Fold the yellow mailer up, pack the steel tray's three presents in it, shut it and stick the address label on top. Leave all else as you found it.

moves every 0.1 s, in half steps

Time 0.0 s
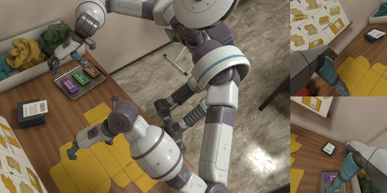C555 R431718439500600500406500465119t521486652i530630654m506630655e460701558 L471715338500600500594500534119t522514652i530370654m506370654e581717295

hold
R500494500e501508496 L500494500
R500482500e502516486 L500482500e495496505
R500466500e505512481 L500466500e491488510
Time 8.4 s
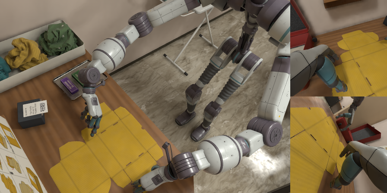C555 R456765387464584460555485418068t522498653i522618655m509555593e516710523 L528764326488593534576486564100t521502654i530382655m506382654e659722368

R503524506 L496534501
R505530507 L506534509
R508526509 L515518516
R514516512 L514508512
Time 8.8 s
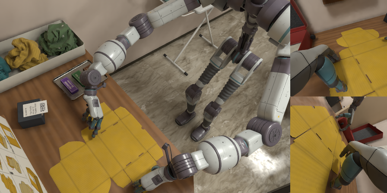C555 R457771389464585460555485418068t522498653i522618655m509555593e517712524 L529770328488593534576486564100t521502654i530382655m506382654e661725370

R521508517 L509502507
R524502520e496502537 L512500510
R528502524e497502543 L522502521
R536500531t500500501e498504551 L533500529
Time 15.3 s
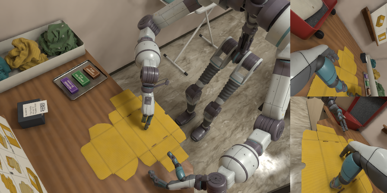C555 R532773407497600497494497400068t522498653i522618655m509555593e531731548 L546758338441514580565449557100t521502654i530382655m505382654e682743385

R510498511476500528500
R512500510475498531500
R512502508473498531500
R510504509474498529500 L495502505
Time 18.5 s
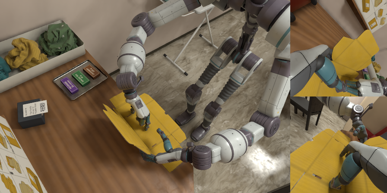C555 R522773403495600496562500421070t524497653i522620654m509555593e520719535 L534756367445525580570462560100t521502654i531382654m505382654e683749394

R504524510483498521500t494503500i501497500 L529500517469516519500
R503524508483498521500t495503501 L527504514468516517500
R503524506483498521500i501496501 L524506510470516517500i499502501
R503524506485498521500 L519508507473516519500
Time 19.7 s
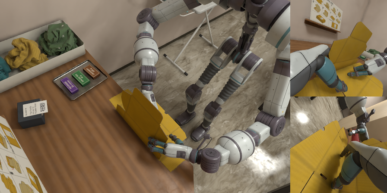C555 R524774405453579461562498422069t517497653i520620654m509555593e529727558 L548759371459559570591527531100t521502654i530382655m505382654e690749395

R501522506488500522500t506503501i503495501 L510502496469520509500
R501522506488500522500t505505501i502495501m500500499 L510500496469520509500
R503522506488500522500t505509502i502491502m500499496 L508502497469520507500
R503522506488500522500t504511502i502489502 L506500497468520505500
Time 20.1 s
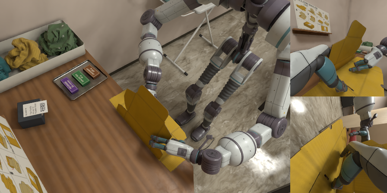C555 R525774406443568453563499422069t517497653i519620654m509555592e535732563 L550760370464570561592537513100t521502654i529382654m505382654e690747391

R503522506485500521500t505509502i503490502m500500496 L508502497468520505500
R503520506485500521500t504510501i503488502m500500496 L507502495470520505500
R505520505488500522500t505510501i503488502m500500496 L505502495470522503500
R505520503488500522500m500500496 L503504495470522501500
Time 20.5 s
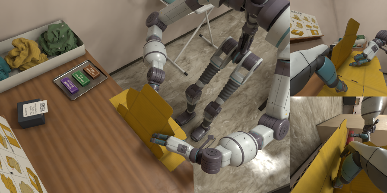C555 R525775406433550445563498422064t517501654i519617655m509554586e545739568 L552760368469583547590541487100t521502654i529382654m505382654e689744387

R505520503487502520500t505509501i503490502m500500496 L505506495470524501500
R505520503487502520500t505508501i503492501m500500496 L503506495470524501500i501502501
R503520506489500520500t505503501i503495501m500500496 L501508496470524501500
R503518506494500515500t505500500i503497500m500501497 L497510494471524499500i501503501
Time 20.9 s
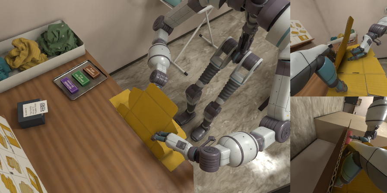C555 R526776406427533441563498422059t516505654i519614655m509554581e558747571 L553761367474591532585537463100t521502654i530382655m505382654e687740382

Rt505498500i503499500m500501499 L497514494473526498500
R501514504502500502500t505497500i503500500m500500502 L497514492473526496500
Rt505496500m500500504 L497516494471526497500
Ri503501500m500500505 L493514495471526495500i500502500
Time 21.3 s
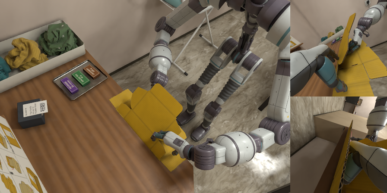C555 R526776407426530440562498422061t516504654i519615654m509555582e561749571 L553764365480597516577526441100t521502654i530382655m505382654e683736377

Rt505495500m500500505 L491516497472524492500
Rm500499505 L495514497483516493500i500503500
Ri503501501 L498512500
Rm500500503 L486508500501506494500i501506501
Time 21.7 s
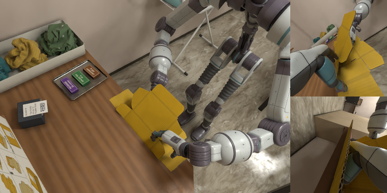C555 R526776407426530440562498422062t516503653i519616654m509554588e561749571 L552765364483598507570517430101t521502654i528379654m505382654e680733374

Rt505496500 L469502499503510493500i502507501
Rm500500502 L459498497505514491500
L455500495509512490500
R498510500512500488500 L454500493511510492500
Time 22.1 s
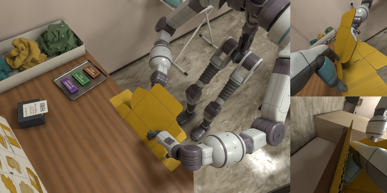C555 R526776407426530440562498422063t516502653i519616655m509554590e561749571 L545764364488598514564518425098t521502654i530386655m505382654e667730373

R493506497522500476500 L458498491515508493500i500499500
R491504495528498471500 L460500488517506493500i500498500
R489504498529498469500t505499500 L460508488521504492500t500499500
R487504496529500469500m500500499 L461514484525500490500i500498500
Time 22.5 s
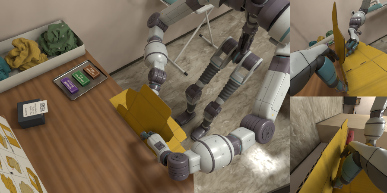C555 R526775406434552446562499422064t517501653i519616655m509554590e544738568 L537764362494596527561525425099t521503653i530384655m505382654e651725373

R487506496527500469500 L464516482525496490500i500498500
R491510495519500479500t505498500 L476512488515496493500i500498500
R493514497511500490500t505498500 L489506496506498497500i500498500
R496516501m500500501
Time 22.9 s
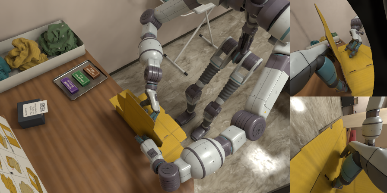C555 R525774406443567453562499422065t517500653i519617655m509554590e534731563 L532766361498592539564531430100t521502653i530382655m505382654e641720374

Li501499500
L500502498i501499500
Ri503500500
Rt505498501
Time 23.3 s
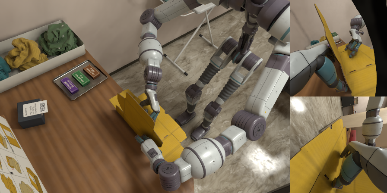C555 R525774406443567453562499422065t517500653i519617654m509554591e534731563 L532766360498592539564531430100t521502653i530381655m505382654e641721374

Rm500500501 L500504498
hold
L498504498
hold
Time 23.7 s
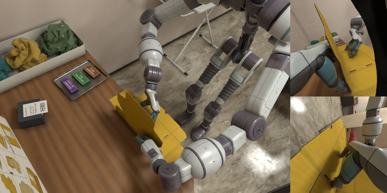C555 R525774406443567453562498422065t517500654i519617654m509554591e534731563 L532766360498592539564531430100t521502653i530381655m505382654e641721374

Rt504502500i503498501 Li500501500
Rm500500499 L500502498m500501500
L510502500508490501500t500496500i500504500m500505500
L521500503518476501500t500493500i500507500m500508500
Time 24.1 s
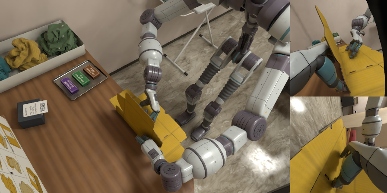C555 R525774406443567453562498422065t517500653i518618654m509554591e534731563 L533766361497591540566532432098t521501653i530382655m505384654e642722374

L527502502522468500500t500490500i500509500m500510500
Rt505501500 L524500500524468500500t500489500i500510500m500510500
L521502503526470500500t501489500i500511500m500511500
Rm500500501 L515504506526472498500t501490500i500512500m500511500
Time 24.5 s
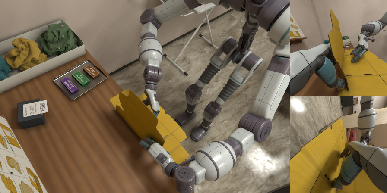C555 R525774406443567453562498422066t517500653i519617654m509554591e534731563 L538765362485582555580542458071t520488653i529396655m505399654e655731378

L511506506526472496500t501490500i500512500m500511500
L509508507528472495500t502490500i501512500m500511500
L508510511528472495500t503490500i501512500m500510500e545534525
L506510513525472494500t503490500i501504500m500510500
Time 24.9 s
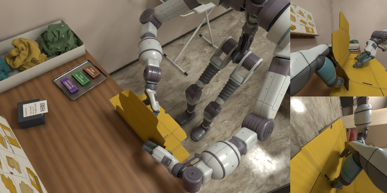C555 R525775406443567453563498422066t517500652i519618654m509554591e533730563 L539766363476572565588544483053t518482653i530404655m505413655e664738382

L504512512525470492500t504489500i500498499m500511500
L502514512527470491500t504488500m500511500
L498512512525470492500t503488500i500499500m500511500
L496510513523472490500t501489500m500505500
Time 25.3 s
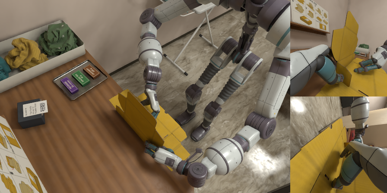C555 R525775406443567453563498422066t517500652i519618654m509554591e533730563 L539767365466562571592539510036t521469654i530402655m505425655e672744389

L494512513522472488500t501489500m500500499
L492514513522472488500t501488500
L490514512523474490500t501499499i500502500m501504499
L489512510523476490500t501494497i500508499m501509498
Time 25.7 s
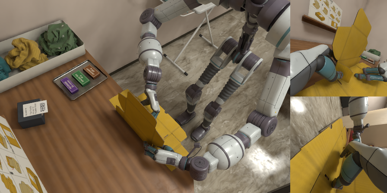C555 R525775406443567453563498422066t517500652i519618654m509554591e533730563 L538768367457554573590528533027t522462653i530403655m506424655e678749394

L487514508521478490500t501487495i500513498m501511497
L487514508521480490500t501482494i500513498m500510496
L489512508517482495500t501484495i500510498m500511496
L491508508510484498500t500490497i500506499m501511497
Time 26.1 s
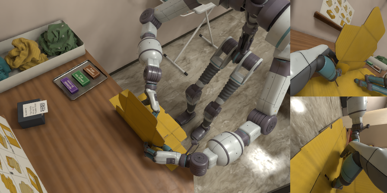C555 R525775406443567453563498422066t517500652i519618654m509554591e533730563 L535769368449547572586519548004t522449649i530419652m505431653e681751398

L491506506508488501500i500504499m501511497
L491506508508490501500i500503500m501511497
L489506508507490503500t500492498i500503500m500511497
L489506510505490503500m501511497
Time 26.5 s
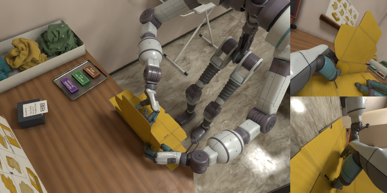C555 R525774406443567452563498422066t517499652i519617654m509554591e533730563 L534769367442543570581518556001t522449650i530422652m505433654e682753402

L492506512505492503500t500491498i500503500m501512496
L492506512505494503500t500490497i500504499m501513495
L492506512503494504500t500489497i500505499m501514495
L490506514503494504500m501514494
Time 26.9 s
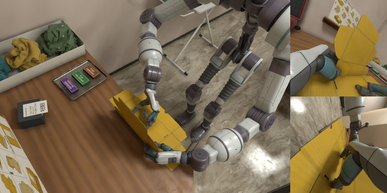C555 R525774406443567453563498422066t517499652i519617654m509554591e533730564 L534769367438541567578519560000t522448650i530423652m506433655e683755405

L490506514505494503500t500490496
L490506514505494503500t499492497i500503499m500510496
Lt499493498i500502499
L492506512502498502500t499494498m501512494
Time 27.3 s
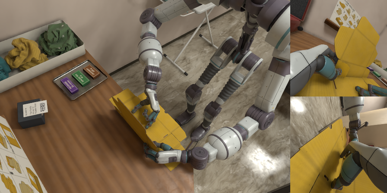C555 R525774406443567453563498422067t517498652i519616655m509554591e533730564 L533769367434539565575520564000t522448651i530422653m506433655e684757408

Lt499495499
Lt499496499
L494504511i500502499m500510495
R495512495513502492500 L501504506t499498499i500501500m500504498
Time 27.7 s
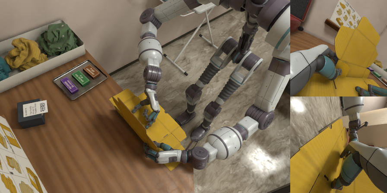C555 R525774406444568453563498422067t517498652i519616655m509554591e533730564 L533769367434538564574520564001t522449651i530422652m506433655e684757409

R491508493523502480500 L508504499t500500499i500499500m500499500
R488506492528500473500 L514506489
R488508492528500471500 L519504483t500501500i500499500
R488508492528502471500 L523504480i500499500m500501499
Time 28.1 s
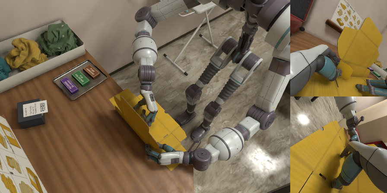C555 R524774405459584465563499422066t518499652i519617654m509554591e525723556 L536770365434538565574520564006t522451651i530420653m506429656e685757408

R488510492528502471500 L523502480t500502500i500498500m500500499
R487512492530502471500 L523502482t500509501i500493501m500495499
R486512490530502473500 L521502482t499515501i500486501m500488498
R488514490528502473500 L519504483t499517502i500484501m500487499
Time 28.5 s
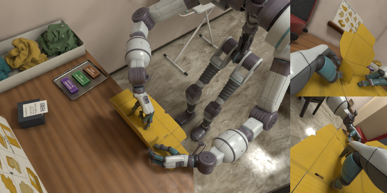C555 R523773405475595479563499422066t519499653i519618654m509554591e520719546 L541769362434538565574520564021t522459652i530412654m506424655e689756407

R488514492528502473500 L519502481t499516502i500486501m500486500
R488516492530502473500 L521502480t500514501i500489500m500486500
R488516492530502473500 L521502480500500498500t500513500i500490500m500487500
R493518495524500484500 L533500492496494488500t500512500i500489500m500488500
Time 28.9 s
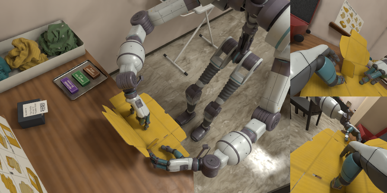C555 R522773404498600498562499422066t521499653i521618655m509554591e519716535 L546770358434539564574519564061t521480653i530393654m506404654e691756406

R499520496516500497500 L550494508492486477500t500512500i500489500m500489500
Rt500499501i501500500 L562488520489480471500t500511500i500490500m500490500
R502522502t500499500i500499500m499500502 L562484522487480470500i500495500
Rt500498500i501501500 L560488520487480470500i500499500
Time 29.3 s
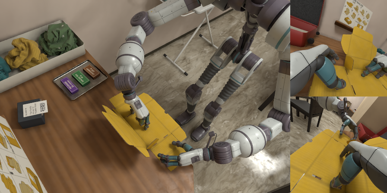C555 R522773403500600500562500422066t521499653i520617654m508554593e518716532 L560768361436558551568510573084t521492653i530382655m506393654e711751403

L558490519487480470500i500502500
L555492523487480470500i500502500
Rt500499500 L550492530485478472500i500503500
L542496544482476477500i500503500
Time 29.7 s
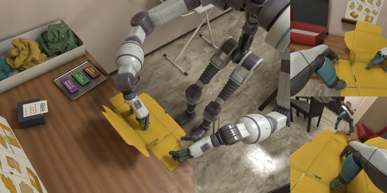C555 R522773403500600500562500422068t521498653i521618654m508554593e519716532 L572766367443575533556506583083t521493653i530385654m506392654e721752411

L533502561477476482500i500503500
L522504571473476484500i500503500
Ri502501500 L517506578473476486500
L513508581472476488500i500503500
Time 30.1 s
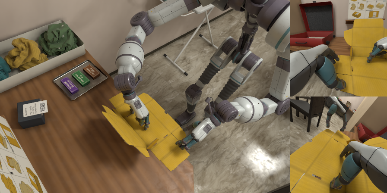C555 R522773403500600500562500422068t521498653i521618654m508554593e519716532 L577766381447584508541518589082t521493653i530389654m506392654e720760436

L511510581472474490500e484522649
L506514582470476493500i500503500e498508622
L498520584469478497500e510496598
L481532578471484509500i500501500e518492570
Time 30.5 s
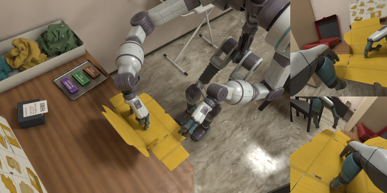C555 R521773403500600500562500422068t521498653i521618654m508554593e519716532 L579768397449584480526537589080t521493653i530392654m506392654e720762462

Ri501501501 L463542571471494519500e517492544
L447548558474500525500e506498513
Ri502501501 L434546541476502526500e487506482
L429532514481504519500e469512438
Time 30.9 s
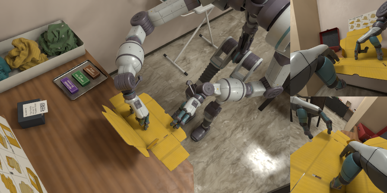C555 R521773404500600500562500422068t521498653i521618655m508554593e519716532 L569775407438570465517556581080t521493653i530392654m506392654e721762466

L435512487488504512500e461514423
L454482477496502503500e461512448
Ri501501499 L473456486501498494500e469508463
Ri501502499 L482438491508498487500e467506447
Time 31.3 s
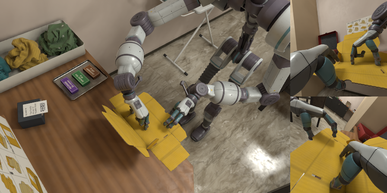C555 R521773403500600499562500422068t521498653i522617655m508554593e518716532 L559772405435566462516561578082t519494653i530392654m506392654e713764455

L481434483513498482500e453506447
R502522500 L469442473516498477500t503497501e430508457
L456452465518500477500t504495501e411506442
L446466458518502477500t505494501e406498412
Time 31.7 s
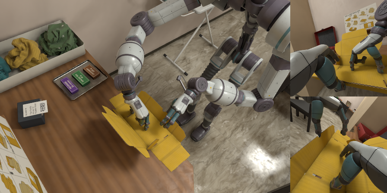C555 R521773403500600500562500421069t521498653i521620654m508554593e519716532 L552760399447579470524548584085t518497653i530392654m506392654e700766443

L442482455516504477500t506492501e407492414
Ri502499500 L440500453511506480500t507491501e418490437
Ri501498500 L442514457508508485500t508490501e436490454
L451526463505508491500t507489501e458492466
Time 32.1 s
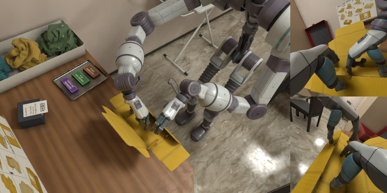C555 R522773403500600500562500421069t521498653i521620654m508554593e519716532 L541761391457588478535539585083t521495653i530392654m506392654e684764428

L461534472501506494500t507490500e476494476
Ri502497501 L472540478499504496500t505491500
Ri503497502 L476548480498502500500t505488500
L479550483
